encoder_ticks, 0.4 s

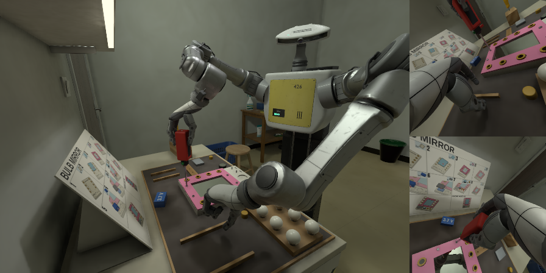R joints 111 36 -103 78 -94 90 -60, 678 -91 222, 4 2 -100, 51 -86 0, 35, tips 14 25 134, 26 76 135, 7 77 135, -12 75 131. L joints 95 46 -134 82 41 31 50, 713 120 49, 7 -25 -97, -27 93 -26, 27, tips 14 -21 134, 16 -81 135, 7 -47 80, -11 -43 71. Torso joints 685. Base. Camera 1000 444 426, -59 -75 -29, -77 63 -5
3316,2459,875,2933,982,3070,1363,35,14,25,134,26,76,135,7,77,135,-12,75,131,3124,2574,521,2986,2518,2404,2619,27,14,-21,134,16,-81,135,7,-47,80,-11,-43,71,685,0,0,2048

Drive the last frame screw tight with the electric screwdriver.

3307,2455,871,2931,979,3065,1365,21,19,67,117,22,51,127,6,64,131,-11,70,130,3125,2573,520,2983,2518,2406,2621,27,13,-21,134,16,-82,135,6,-47,80,-11,-43,72,685,0,0,2048
